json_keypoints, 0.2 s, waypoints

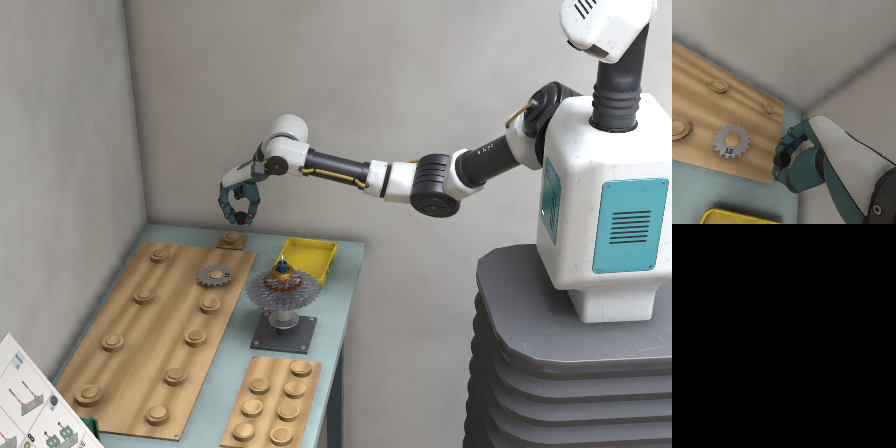R 555 -544 114, 0 1 -100, 90 -43 -1, 16, tips 15 31 124, 23 62 125, 6 63 125, -10 42 56, -22 42 51. Base. Camera 494 1291 1208, -6 -85 -52, -100 7 0
{"arm": {"points": [555.5, -544.8, 234.1, 538.8, -535.9, 114.2, 571.7, -551.5, 114.0], "thumb": [14.5, 30.9, 124.0], "index": [23.4, 61.8, 125.2], "middle": [6.0, 62.7, 124.8], "ring": [-10.4, 42.4, 55.7], "little": [-22.0, 41.7, 50.5]}, "base": [0.0, 0.0, 0.000]}

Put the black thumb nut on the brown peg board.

{"arm": {"points": [557.0, -548.0, 178.1, 547.2, -543.1, 58.1, 566.7, -552.7, 58.1], "thumb": [17.2, 51.5, 116.4], "index": [21.6, 50.9, 121.6], "middle": [5.5, 54.9, 121.3], "ring": [-10.6, 42.7, 55.6], "little": [-21.3, 40.9, 51.2]}, "base": [0.2, -0.1, 0.000]}
